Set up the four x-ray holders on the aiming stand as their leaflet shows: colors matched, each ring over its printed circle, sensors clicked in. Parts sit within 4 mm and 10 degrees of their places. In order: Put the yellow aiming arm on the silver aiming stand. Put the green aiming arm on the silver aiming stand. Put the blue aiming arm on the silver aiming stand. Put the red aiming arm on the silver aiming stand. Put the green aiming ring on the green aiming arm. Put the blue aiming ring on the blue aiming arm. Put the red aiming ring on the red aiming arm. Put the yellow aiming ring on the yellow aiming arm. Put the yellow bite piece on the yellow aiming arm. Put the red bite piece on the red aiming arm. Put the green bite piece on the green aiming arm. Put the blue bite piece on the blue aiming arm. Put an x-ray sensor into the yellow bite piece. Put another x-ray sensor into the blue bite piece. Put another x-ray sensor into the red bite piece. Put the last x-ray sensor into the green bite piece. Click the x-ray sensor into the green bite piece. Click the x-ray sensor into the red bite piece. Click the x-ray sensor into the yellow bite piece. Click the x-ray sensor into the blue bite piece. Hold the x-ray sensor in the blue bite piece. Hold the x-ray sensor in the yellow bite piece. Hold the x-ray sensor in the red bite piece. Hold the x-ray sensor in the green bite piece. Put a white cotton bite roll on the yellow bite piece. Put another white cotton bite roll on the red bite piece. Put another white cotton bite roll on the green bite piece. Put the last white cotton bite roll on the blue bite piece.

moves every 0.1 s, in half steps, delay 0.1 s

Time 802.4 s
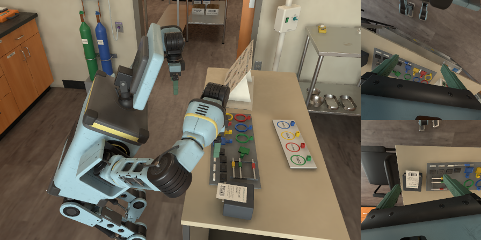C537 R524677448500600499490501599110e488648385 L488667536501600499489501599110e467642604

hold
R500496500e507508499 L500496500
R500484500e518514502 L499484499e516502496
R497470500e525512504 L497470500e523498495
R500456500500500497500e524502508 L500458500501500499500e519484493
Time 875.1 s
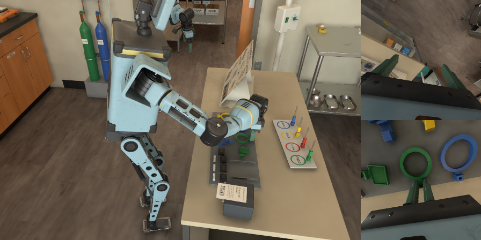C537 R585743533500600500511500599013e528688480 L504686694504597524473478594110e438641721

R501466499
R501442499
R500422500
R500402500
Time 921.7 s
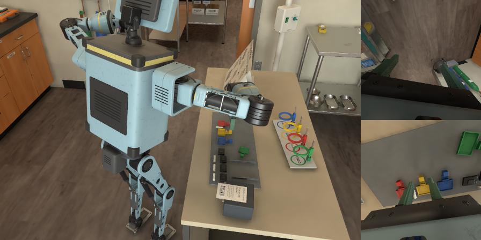C537 R560733546500600500489500401036e567656472 L409686671488597520419478554110e340641649

R503516500
R501524499
R499530499
R500530500
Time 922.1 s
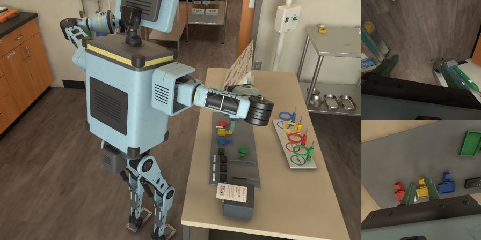C537 R560737546500600500489500401029e567657472 L409686671488597520419478554110e340641649

R500524500
R500516500
hold
R500502500
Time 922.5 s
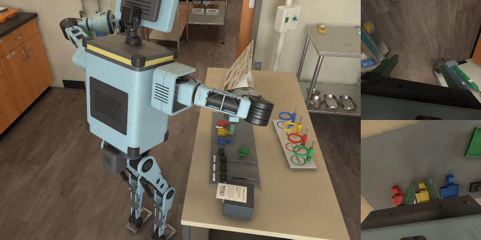C537 R560741546500600500490500401029e568658474 L409686671488597520419478554110e340641649

R500500500500502500471
hold
hold
hold
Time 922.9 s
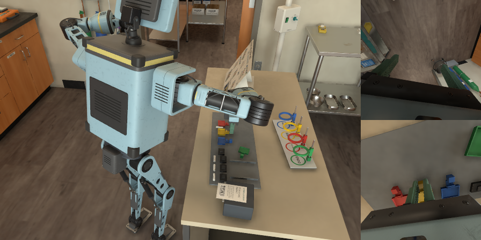C537 R560741546500600500489500401013e568658474 L409686671488597520419478554110e340641649

hold
hold
R500486500
R500470500
R508456500
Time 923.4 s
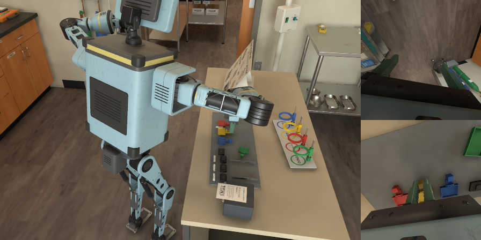C537 R560739546500600500489500401013e568658474 L409686671488597520419478554110e340641649

R523446498500498500500
R553442494
R581442492500498500500
R596448492499496501500
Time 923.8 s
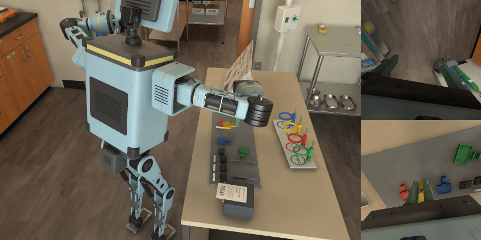C537 R568727545500600500490500401013e566655470 L409686671488597520419478554110e340641649

R604452490
R606458490499496499500
R609460490
R611464489500496500500
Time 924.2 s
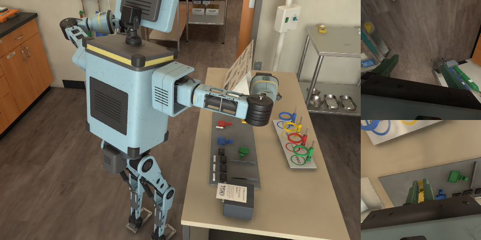C537 R588718543499600500492500400013e566654469 L409686671488597520419478554110e340641649

R611464489e516488534
R611468489500496500500e517486542
R612468491e518488549
R609474490500498497500
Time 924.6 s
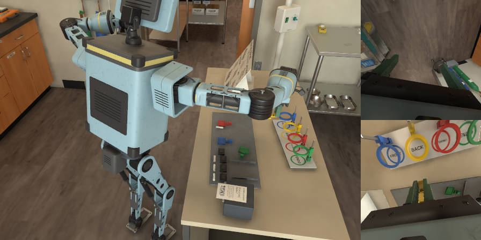C537 R615709540499600500495500400013e569652477 L409686671488597520419478554110e340641649

R606476490500496497500
R591480491
R574488494499498499500
R550496497
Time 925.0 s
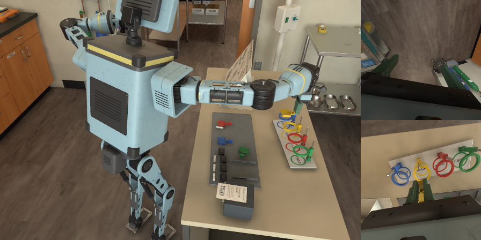C537 R635704538499600501497501400013e573650491 L409686671488597520419478554110e340641649

R528502498
R513504499
hold
hold
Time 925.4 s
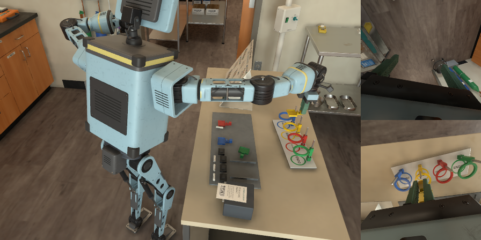C537 R642704538500600500498500400013e575650499 L409686671488597520419478554110e340641649

R501502501
hold
R500500500
hold
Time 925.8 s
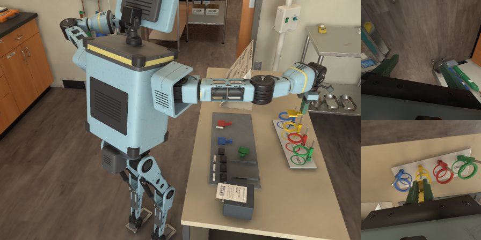C537 R642704538500600500498500400013e575650500 L409686671488597520419478554110e340641649

hold
hold
R504504499
R507508499501502499500
R507512499
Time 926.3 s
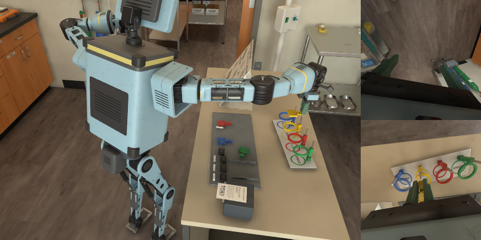C537 R642704538500600500498500400013e575650500 L409686671488597520419478554110e340641649

R506514497501502499500
R504516499
R503518500
R501516501
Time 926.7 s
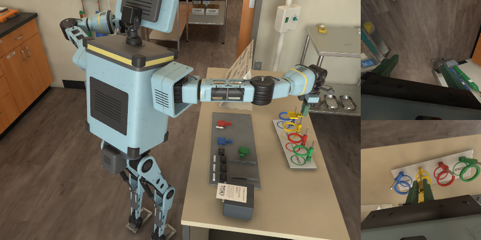C537 R644707537501600501496501400013e575652500 L409686671488597520419478554110e340641649

R504512502
R504508502
R503506500
R501504501
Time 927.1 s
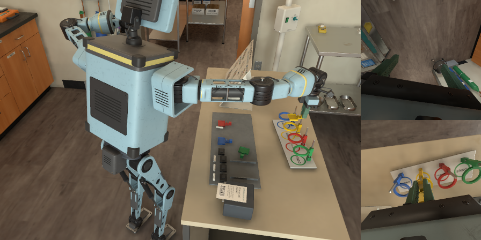C537 R644710537501600501496501400013e575653502 L409686671488597520419478554110e340641649

hold
hold
hold
R500504497500500500516
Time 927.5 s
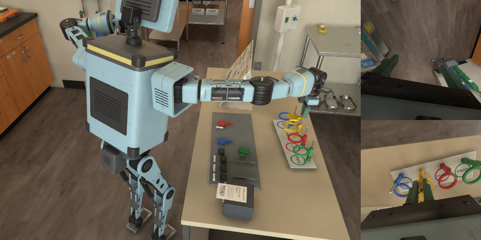C537 R644710538501600501497501400013e575653503 L409686671488597520419478554110e340641649

hold
R500502500
hold
hold
hold
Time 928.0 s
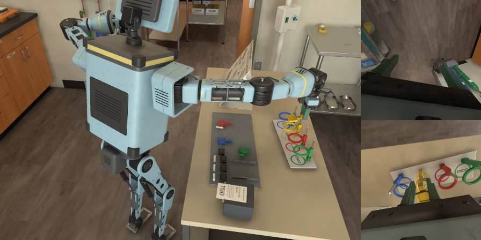C537 R644711538501600501497501400029e575653502 L409686671488597520419478554110e340641649

hold
R500484500
R499468501
R487454504
R471452508
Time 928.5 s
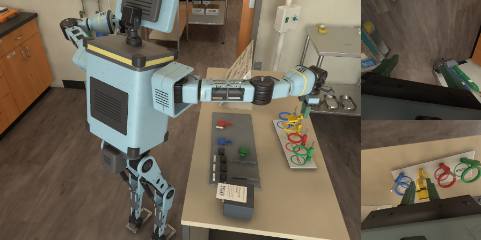C537 R644707538501600501496501400029e575652502 L410686671488597520419478554110e340641649

R449468515500502500500e492482447
R427490522
R410506527500502500503
R396520532499502501500
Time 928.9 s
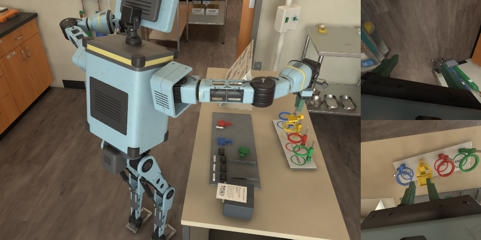C537 R634700541501600501496501400029e573648491 L409686671488597521419478554110e340641649

R387528535499504501500
R386534536
R387540535501502501504
R389544536501502501500e497504491
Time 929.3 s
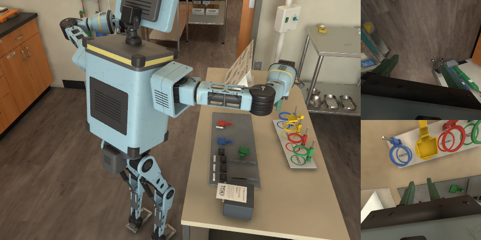C537 R610706549501600500494500400032e571651481 L409686671488597520419478554110e340641649

R387548535500504503500
R390550535
R393554535499502501500
R397556534
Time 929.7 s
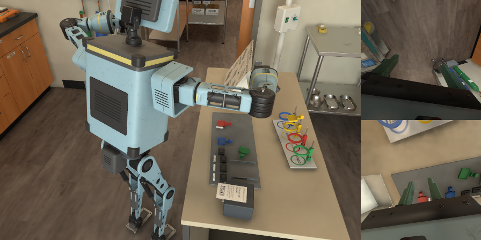C537 R586716556501600500492500400036e570653480 L409686671488597520419478554110e340641649

R407554530501502501503
R423552523
R447542517501502501500e506508530
R470530509
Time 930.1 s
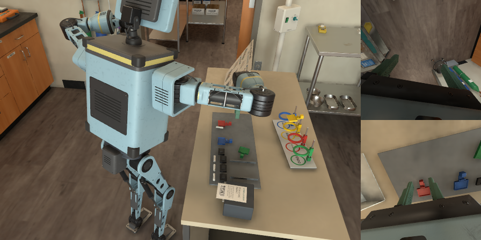C537 R566728563500600500490500400039e572656487 L409686671488597520419478554110e340641649

R487518504
R496510501
R499504501
hold
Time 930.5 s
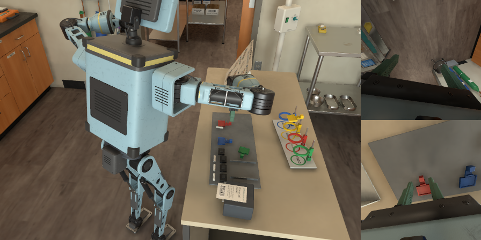C537 R562733564500600500490500401039e573657490 L409686671488597520419478554110e340641649

hold
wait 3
R500502500500502500490
R501506499
R501516499
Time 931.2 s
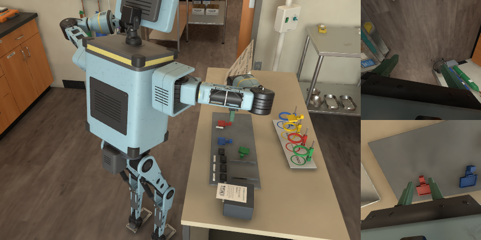C537 R562733564500600500489500401032e573657490 L409686671488597520419478554110e340641649

R500524500497500500500
R499530499
R500532500500500500500
R500524500
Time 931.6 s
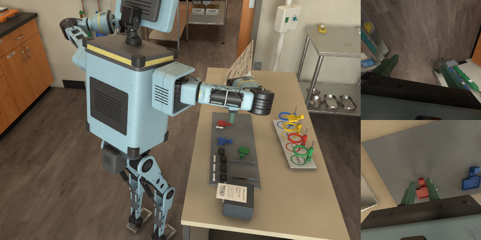C537 R562738564500600499489499401029e573659491 L409686671488597520419478554110e340641649

R500514500
R500508500
hold
R500500500
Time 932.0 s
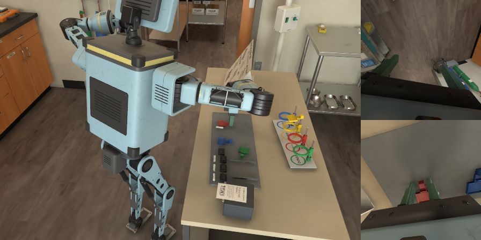C537 R562741564500600499489499401029e573660492 L409686671488597520419478554110e340641649

R500498500500500500471
hold
R500500500
hold
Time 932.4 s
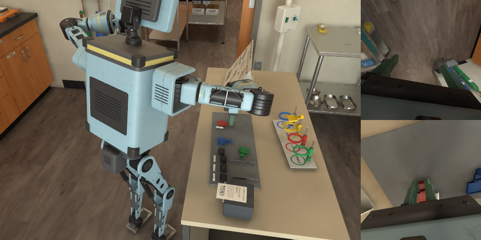C537 R562741564500600499489499401014e573660492 L409686671488597520419478554110e340641649

hold
hold
R500486500
R501470499
R509448495
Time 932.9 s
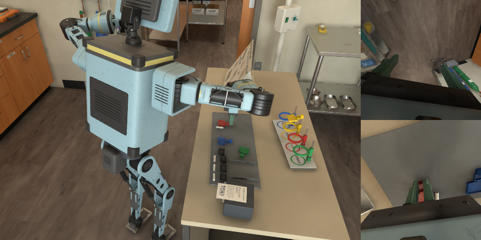C537 R562740564500600499489499401013e573660492 L409686671488597520419478554110e340641649

R517434489
R543428476500498500500
R566430459
R582436450499498501500
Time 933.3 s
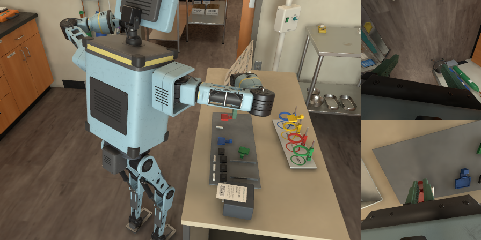C537 R567727561500600500489500401013e572656485 L409686671488597520419478554110e340641649

R588444447
R591450447500496500500
R592454446
R595456443499496499500
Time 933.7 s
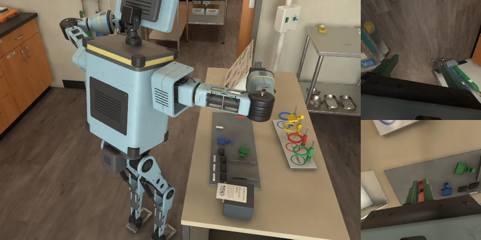C537 R585714550499600500491500400013e568653475 L409686671488597520419478554110e340641649

R595462443
R595466443500498500500
R596470445500496500500
R599472442500496500500e507490513
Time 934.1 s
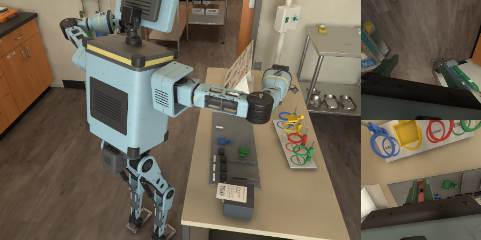C537 R606706537499600500494500400013e567652471 L409686671488597520419478554110e340641649

R599476442e509486521
R598482443499498499500
R595494446499496499500
R579506456
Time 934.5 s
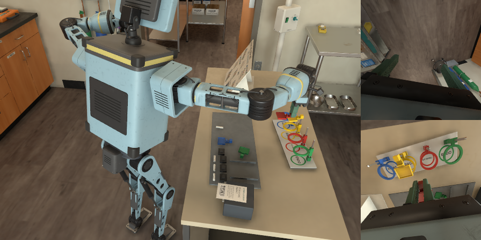C537 R625700526499600501496501400013e568650475 L409686671488597521419478554110e340640649

R562514466500498497500
R539518480
R517520492
R504514499
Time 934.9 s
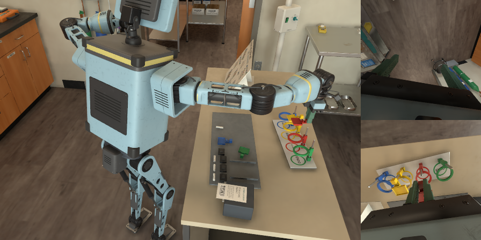C537 R641702516500600501498501400013e571650483 L410686671487597520419478554110e340641649

hold
R501502501
hold
hold
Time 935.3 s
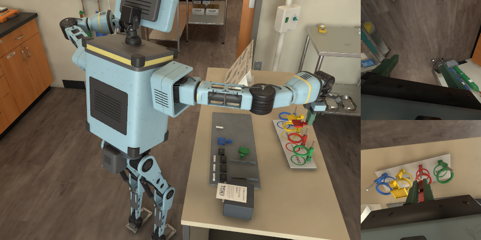C537 R642704516500600500498500400013e571651484 L409686671488597520419478554110e340641649

hold
hold
R504504499
R506510497
R506516497
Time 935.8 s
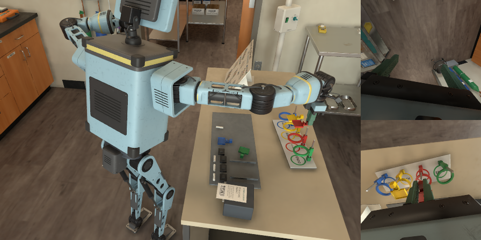C537 R642704516500600500498500400013e571651484 L409686671488597520419478554110e340641649

R506516497
R504516499501502499500
R503518500
R501516499500500500500
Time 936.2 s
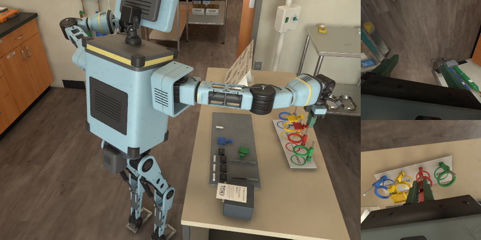C537 R644708516501600501497501400013e572652485 L409686671488597520419478554110e340641649

R503514500
R504510502
R503506500
R501504499
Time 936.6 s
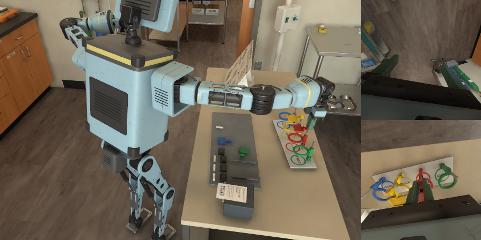C537 R644711516501600501497501400013e572653486 L409686671488597520419478554110e340641649

hold
hold
R500504500500500500516
hold
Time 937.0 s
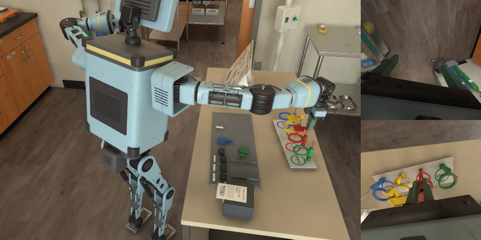C537 R644711516501600501497501400015e572653487 L409686671488597520419478554110e340640649

hold
hold
hold
hold
R500484500
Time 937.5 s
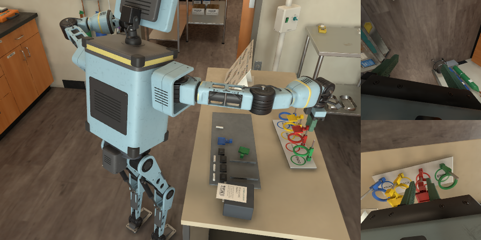C537 R644711516501600501497501400029e572653486 L409686671488597520419478554110e340641649

R499468501
R487454507
R468450513
R443456524
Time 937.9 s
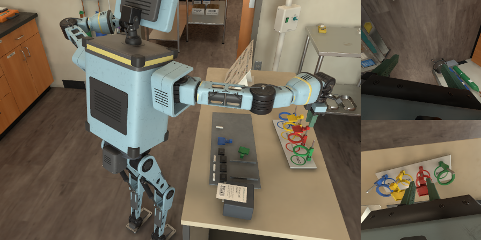C537 R642704517501600501497501400029e572651485 L409686671488597520419478554110e340641649

R423466532
R407476538500500500500
R394480545
R387486549
